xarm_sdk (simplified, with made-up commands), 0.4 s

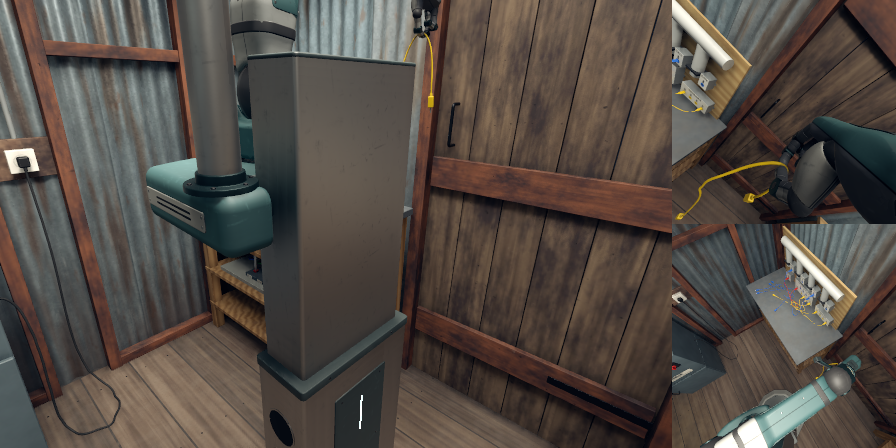R 87 -500 1439, -3 -2 -100, 6 -100 2, 0, tips 18 35 107, 20 50 108, 6 44 66. Base. Camera -464 390 1325, 65 -68 -35, -72 -69 1
arm.set_servo_cartesian([87.3, -499.5, 1438.9, 178.7, 1.5, 3.5])
arm.set_gripper_position(0)
arm.move_thumb(17.6, 35.1, 106.6)
arm.move_index(20.0, 49.8, 107.9)
arm.move_middle(6.4, 43.8, 66.1)
base.move(0.0, 0.0, 0.0)

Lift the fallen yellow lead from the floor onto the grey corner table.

arm.set_servo_cartesian([88.1, -500.0, 1460.5, 178.7, 1.5, 3.5])
arm.set_gripper_position(2)
arm.move_thumb(17.6, 38.5, 105.3)
arm.move_index(19.7, 47.3, 106.5)
arm.move_middle(6.4, 43.8, 66.0)
